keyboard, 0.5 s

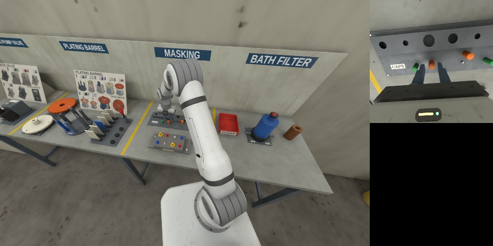R -120 646 612, 0 100 -1, 98 0 -18, 32. Camera 694, 0 75 67, 100 0 0

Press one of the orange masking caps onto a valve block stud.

> f12
